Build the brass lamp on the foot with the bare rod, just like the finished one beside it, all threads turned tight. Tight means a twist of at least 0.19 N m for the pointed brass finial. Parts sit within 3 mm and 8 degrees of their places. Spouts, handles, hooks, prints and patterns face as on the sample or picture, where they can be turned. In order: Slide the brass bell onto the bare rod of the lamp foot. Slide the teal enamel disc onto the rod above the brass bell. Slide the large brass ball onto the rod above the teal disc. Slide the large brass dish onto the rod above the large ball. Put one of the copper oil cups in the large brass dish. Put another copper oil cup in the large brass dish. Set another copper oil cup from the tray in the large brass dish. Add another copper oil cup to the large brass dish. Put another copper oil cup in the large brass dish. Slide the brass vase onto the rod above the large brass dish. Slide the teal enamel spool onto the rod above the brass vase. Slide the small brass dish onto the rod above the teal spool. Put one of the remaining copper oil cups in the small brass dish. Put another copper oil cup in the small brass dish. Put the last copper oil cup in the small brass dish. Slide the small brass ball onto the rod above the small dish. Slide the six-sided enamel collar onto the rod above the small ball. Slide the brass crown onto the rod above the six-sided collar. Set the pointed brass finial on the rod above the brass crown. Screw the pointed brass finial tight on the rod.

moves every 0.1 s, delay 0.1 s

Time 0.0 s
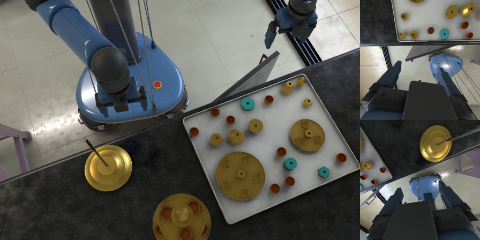C569 R459715342500600500402500480094e409672402 L572715398500600500402500480094e510681442

hold
R496501504 L496500496
R490504509 L491501491499501500500
R481509516 L483501482495504499500
R472512524 L476501473491506499500
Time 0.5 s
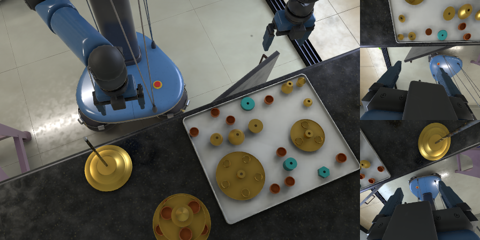C569 R456716344500600500402500480094e407674404 L570716395500600499402500481094e509681442

R464513530 L471498468488508499500
R460512533 L469495466486510499500
R459511535 L468492465485511499500
R459508535 L468489465485511500500
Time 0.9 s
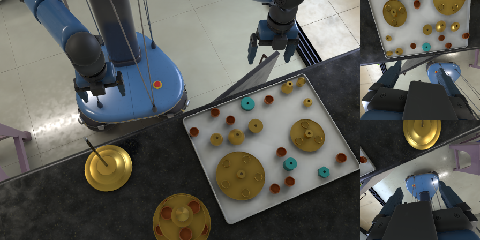C569 R440722357500600500402500480094e395682417 L557715381501598480400500495094e503683443

R459506534 L467485464485511501500
R459504534 L467482464485511501500
R458502534 L467480465486511502500
R457500534 L467478466486511503500
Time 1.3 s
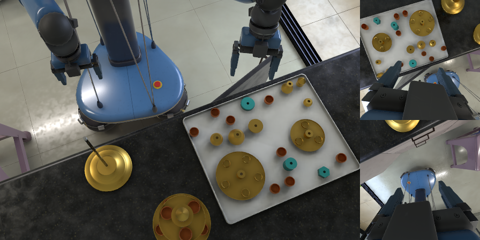C569 R422724372501600500402500480094e381687434 L543708365495591460401500511094e498684445

R457499534 L467475466485511503500
R457497533 L467473467485511503500
R458495533 L471475470487510504500
R459494533 L475478474490508504500
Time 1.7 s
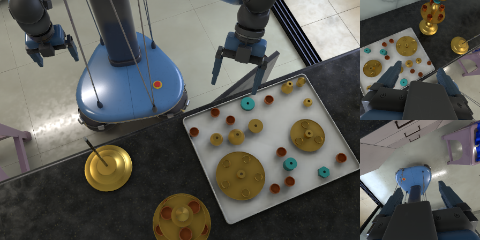C569 R402723386501600500402501480094e370686454 L529697350484580443404500528094e496684442

R462495530 L481483481493506503500
R467495526 L488489488496503502500
R475495520 L494494493
R484497513
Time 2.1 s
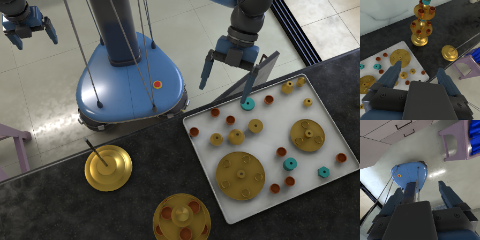C569 R387721399501600500402501480094e368681473 L522691342477574437406500535094e497683439

R492499507 L500500500
R497499502
hold
hold
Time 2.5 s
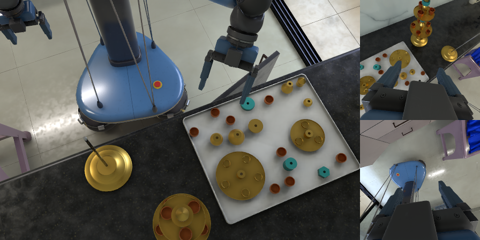C569 R383720401500600500402500480094e370679478 L522691342477574437406500534094e497683439

hold
B500504498
B501514494
L501500500 B501527488
B502538482
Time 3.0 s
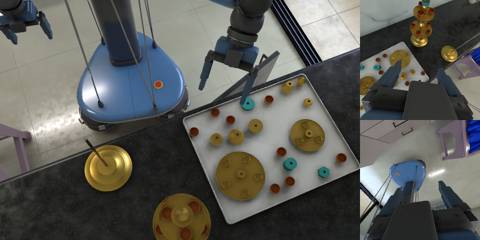C569 R384720402501600500402501481094e372679479 L522690341477574438406500535094e499683439

B503545479
B503547478
B503544480
B502537482
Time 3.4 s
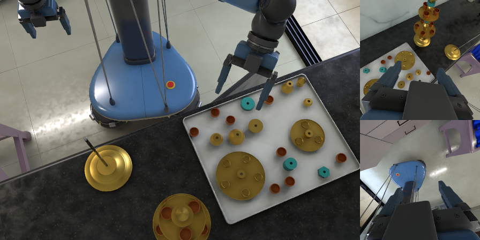C569 R400720407500600500401500487094e391679484 L534691338472574439409499541094e515683437

B502526487
B501513493
hold
hold
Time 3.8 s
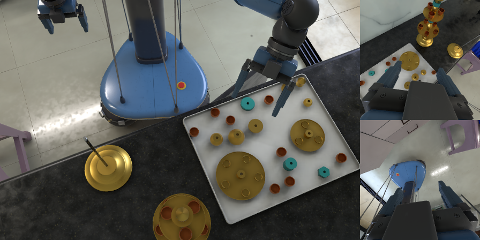C569 R410720410500600500400500491094e404679487 L541691335470574440410499544094e526683434

hold
hold
hold
B500500500
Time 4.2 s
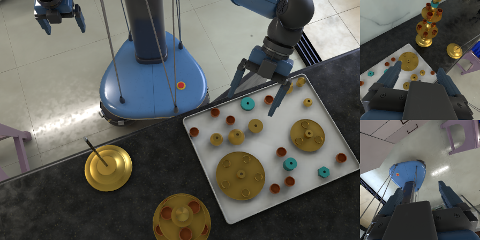C569 R408720409500600500400500491094e403679487 L539690335470574440410500544094e525683434

R501501500 L501502500
R499506500e500506500 L499505500e500506500
R498512500e500512500 L498510500e500512499
R499516500e500518500 L499516500e500517499
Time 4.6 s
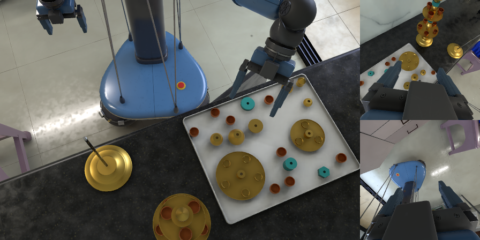C569 R409721409500600500400500491094e404680487 L540692335470574440410500544094e525684435

R500520500e500520500 L500521500e500520500
R501525500e500521501 L501526500e499522502
R501525500e500520501 L501525500e499521501
R500521500e500520501 L500521500e500520500
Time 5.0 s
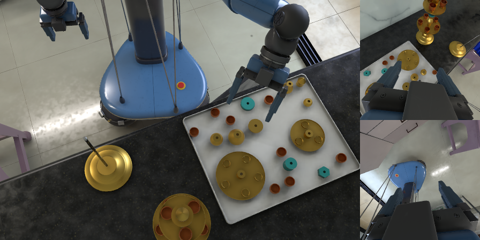C569 R409731409500600500400500491094e403688488 L539701335470574440410500544094e525692435

R499519500e500520500 L499519500e500520500
R499520500e500520500 L499519500e500520500
R500521500e500520500 L500520500e500520500
R501519500e500520500 L500520501e500520500
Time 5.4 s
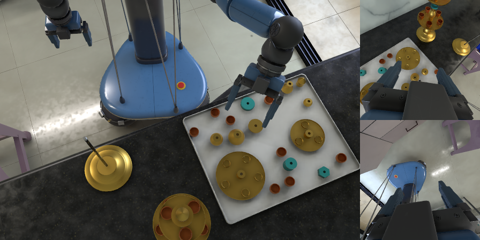C569 R408740409500600500400500491094e404697488 L539710335470574440410500544094e525701435

R501519501e500520500 L501520501e500520500
R500520500e500520500 L500520500e500520500
R500519500e500520500 L500519500e500520499
R500518500e500520500 L500518500e500520499
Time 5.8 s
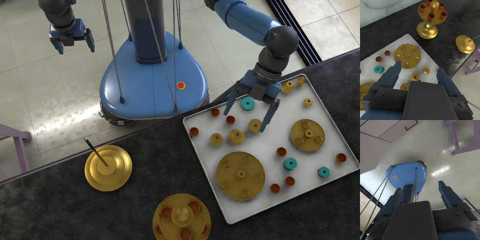C569 R409749409500600500400500491094e403706488 L539719335470574440410500544094e525710435

R500520500e500520500 L500520500e500520500
R500520500e500520500 L500520500e500520500
R500519500e500520500 L500519500e500520500
R500518500e500520500 L500518500e500520499
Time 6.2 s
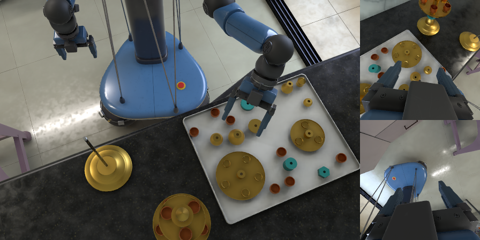C569 R409758409500600500400500491094e403715488 L539728335470574440410500544094e525719435

R500519500e500520500 L500519500e500520500
R500518500e500520500 L500518500e500520499
R500514500e500521499 L500513500e501519498
R500507500e500514499 L500507500e501512498
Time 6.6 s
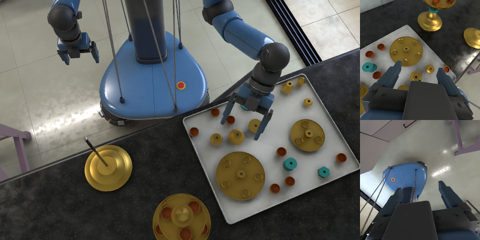C569 R409766409500600500400500491094e403724488 L539737335470574440410500544094e525728435

hold
hold
hold
hold
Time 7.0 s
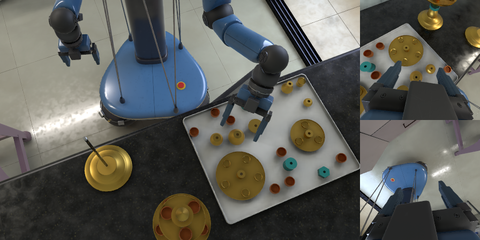C569 R409768409500600500400500491094e403727487 L539738335470574440410500544094e526731434

hold
L501504501500498500467
L501508502500495500500
L502511502501492499500
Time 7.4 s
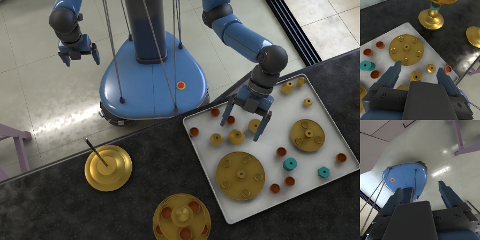C569 R409768409500600500400500491094e403727487 L540740336471574440409499542094e525731435

L502513502501489499500
L503515502501487499500
L503516503501486500500
L503514502501487500500
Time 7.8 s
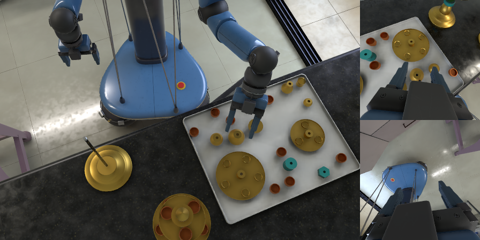C569 R409768409500600500400500491094e403727487 L541745336483576437403500526061e522733440

L502512502501490500500
L502508501501493500500
L501506500501496500500
L500504500500498499500
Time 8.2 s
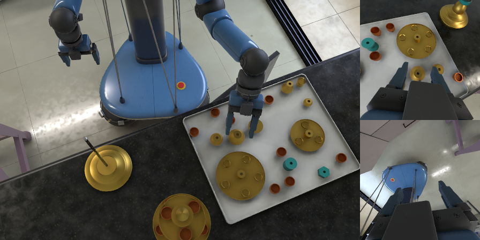C569 R409768409500600500400500491094e403727487 L542750337492577436401500513061e519734444

hold
hold
hold
L501504500
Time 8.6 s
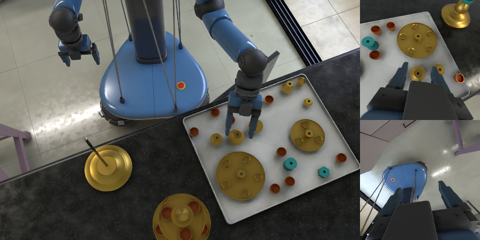C569 R409768409500600500400500491094e403727487 L542751337493577436401500512061e519734445

L501508500
L500510501
L500511501
L500512500
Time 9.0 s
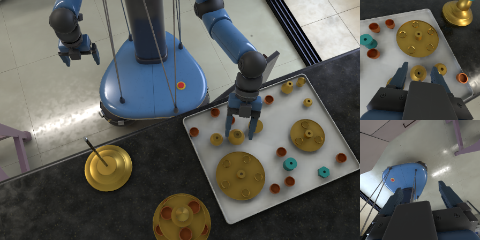C569 R409768409500600500400500491094e403727487 L542754337493577436401500512061e519734445

L500513500
L500512500
L500511500
L500508500
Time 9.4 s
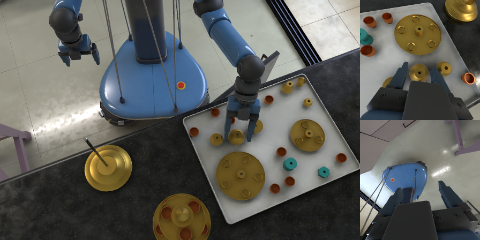C569 R409768409500600500400500491094e403727487 L542760337493577436401500512061e518734447

hold
L499501500
hold
L500500500
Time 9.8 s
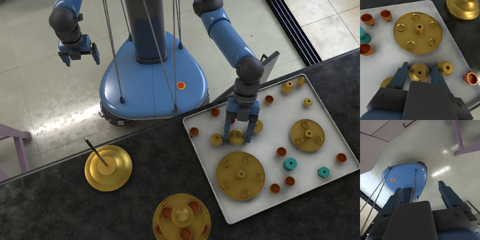C569 R409768409500600500400500491094e403727487 L542761337493577436401500512061e518734447

hold
L500500500500500501482
hold
hold
hold
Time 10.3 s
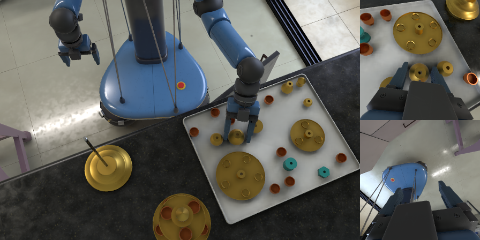C569 R409768409500600500400500491094e403727487 L542762337492576436401499512061e518734447

hold
hold
L500498500
L500491500
L499482500
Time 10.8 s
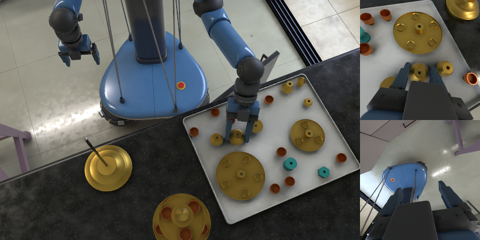C569 R409768409500600500400500491094e403727487 L542762337492577436401499512052e518734447

L492470498
L482461496
L471459494
L463462492500500500500
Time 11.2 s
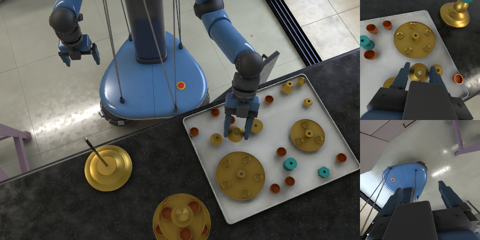C569 R409768409500600500400500491094e403727487 L538750336492577436401500512052e518734444

L459463490
L458465489500500500500
L457466489
L457466489
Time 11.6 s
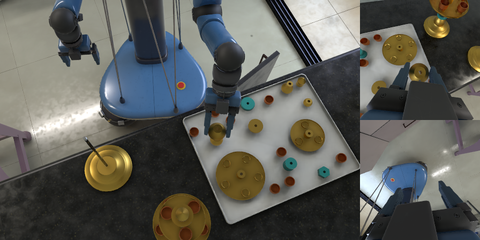C569 R409768409500600500400500491094e403727487 L521734332493577436401500511052e516732436

L457466489
L457466489
L457466490
L457466490
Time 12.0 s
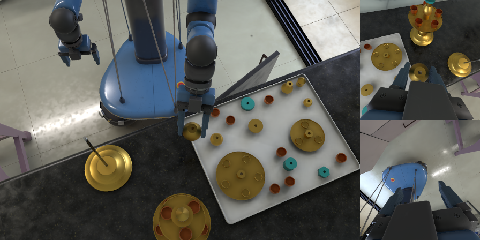C569 R409768409500600500400500491094e403727487 L502720326493577436401500511052e511728423

L457466489
L457466489
L457467489
L456467490
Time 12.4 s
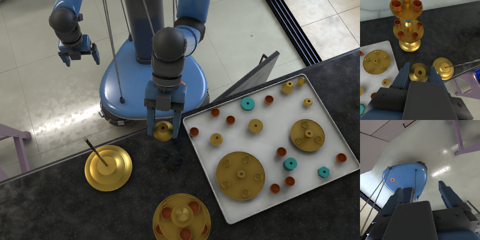C569 R409768409500600500400500491094e403727487 L483706321493577436401500511052e501720410

L455468490
L455469490
L455471489
L454474489
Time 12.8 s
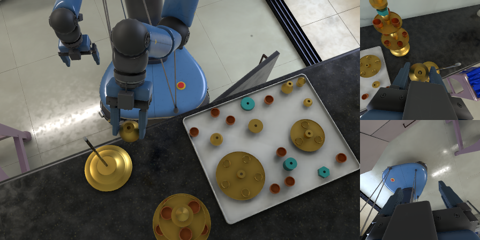C569 R409768409500600500400500491094e403727487 L464692316493577437401500511052e488709400

L457481491
L464488493
L474496495
L485500496
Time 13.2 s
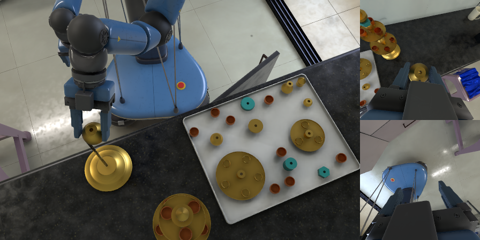C569 R409768409500600500400500491094e403727487 L445684311493577437401500511052e476698396

L493501499
L498500500
hold
hold
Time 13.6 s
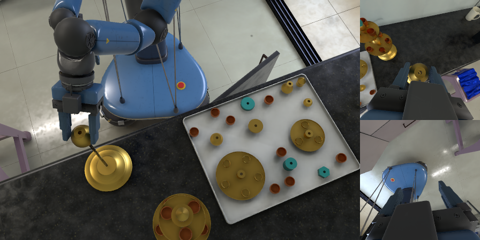C569 R409768409500600500400500491094e403727487 L441685310493577436401500511052e474696396

hold
hold
hold
L501498501
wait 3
L500500502499500499500
L500502502
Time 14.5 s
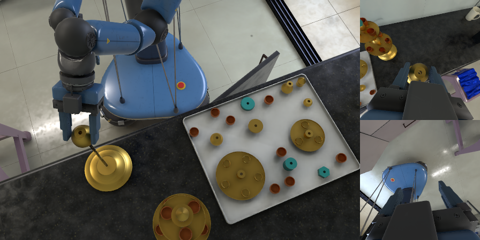C569 R409768409500600500400500491094e403727487 L441685310493577436401500511052e474696396

L500503501
L500503501
L500503501
L500504501
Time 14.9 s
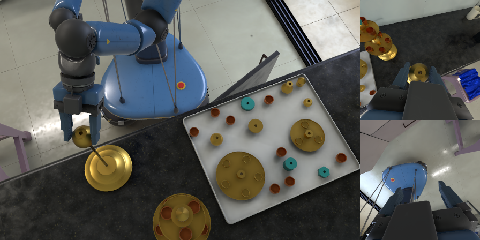C569 R409768409500600500400500491094e403727487 L441687310493576436401501511052e475698397

L500507501
L500512501
L500520501
L501528501
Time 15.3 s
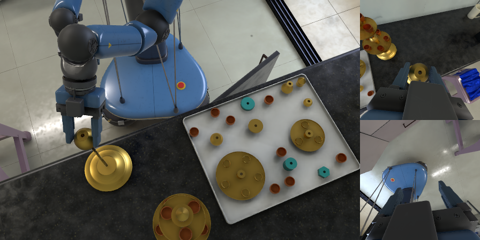C569 R409768409500600500400500491094e403727487 L441692310493576436401501511052e475700398

L501536501
L500543501
L500548501
L500550501
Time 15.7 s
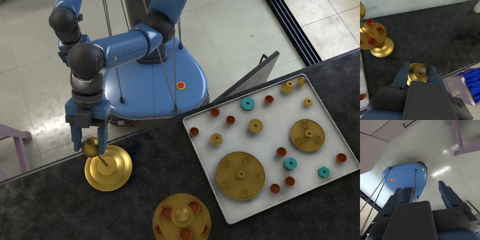C569 R409768409500600500400500491094e403727487 L441710310493576436401501511052e479708404

L500551501
L500551501
L500549501
L501548501
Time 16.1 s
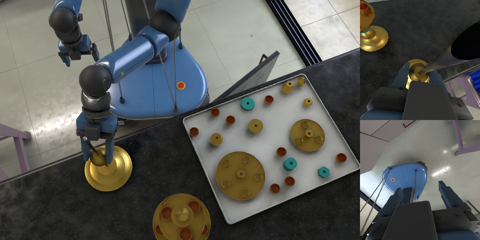C569 R409768409500600500400500491094e403727487 L441733310493576436401501511052e483715411

L501542501
L500534501
L500523501
L500514501
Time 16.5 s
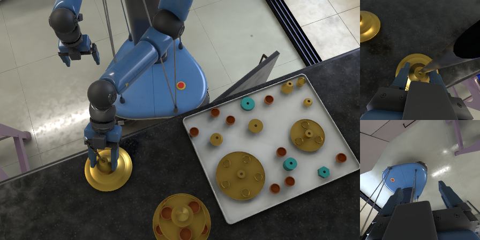C569 R409768409500600500400500491094e403727487 L441751310493576436401501511052e486719415

L500507501
hold
hold
L500500500500500500513
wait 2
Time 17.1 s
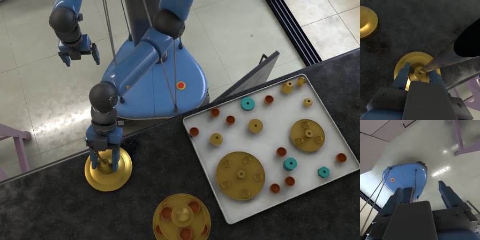C569 R409768409500600500400500491094e403727487 L441753310493576436401501511052e486719415

hold
hold
hold
L501499502
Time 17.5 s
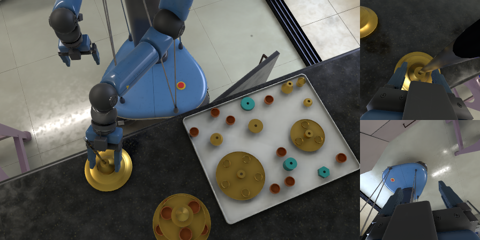C569 R409768409500600500400500491094e403727487 L441753310493576436401501511065e486719415

L501494506
L503488511
L513484519500499500500
L524483526500497500500
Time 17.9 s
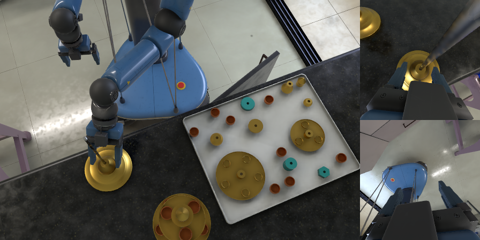C569 R409768409500600500400500491094e403727487 L442750313493576436401501511065e487720417

L536488528500496500500
L544493527500494500500
R500500500 L549498524500493500500
L550500522500493500500
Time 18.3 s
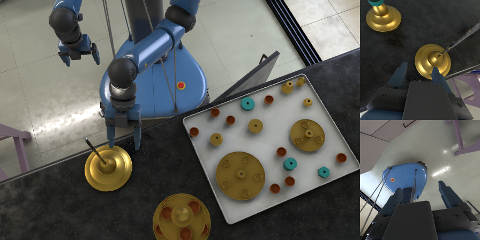C569 R409768410500600500400500491094e403727487 L458745326497576435400500504065e495728428

L551500520500493500500
L551500519500493500500
L551501519500493499500
L551501519501493499500
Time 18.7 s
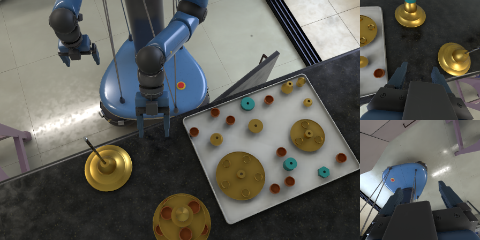C569 R409768409500600500400500491094e403727487 L480745335504576435400500494065e505733439

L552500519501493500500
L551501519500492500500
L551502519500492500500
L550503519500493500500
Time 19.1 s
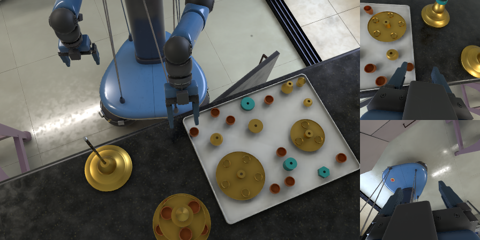C569 R409768409500600500400500491094e403727487 L502746344510577436401500484065e511735450

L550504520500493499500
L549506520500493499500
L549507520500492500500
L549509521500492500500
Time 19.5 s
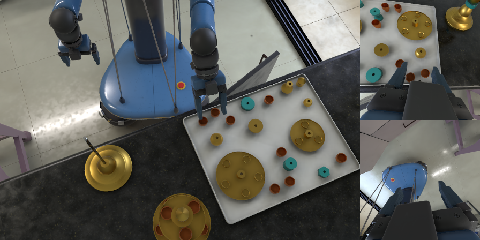C569 R409768409500600500400500491094e403727487 L524748353517577438404500474065e513735461

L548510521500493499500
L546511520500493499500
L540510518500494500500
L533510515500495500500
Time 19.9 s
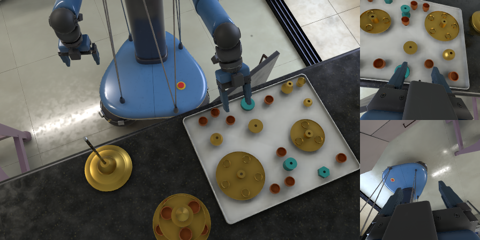C569 R409768409500600500400500491094e403727487 L544752362523576440407500464065e511735470

L523508510
L514505506
L507503503
hold
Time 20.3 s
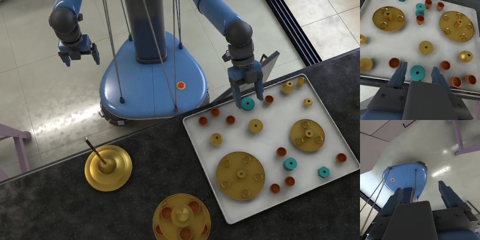C569 R409768409500600500400500491094e403727487 L553756367525577441408500461065e508734471

L500500500
hold
L500500500
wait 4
L499500499
hold
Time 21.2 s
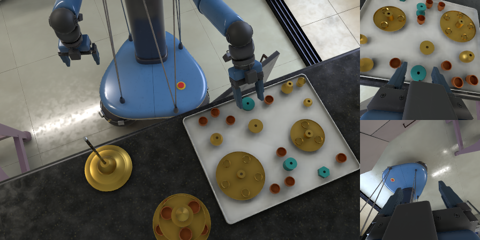C569 R409768409500600500400500491094e403727487 L553756367525577441408500461065e508734472

hold
hold
L501503500
L501508500
L500511501
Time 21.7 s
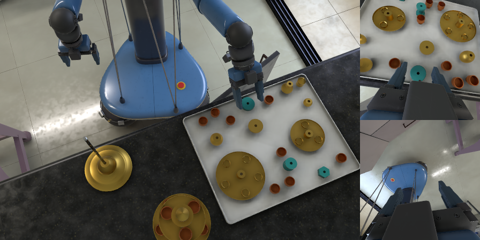C569 R409768409500600500400500491094e403727487 L553757366525576441408500461065e508734471

L499511501
L500508500
L500504500
L500501500
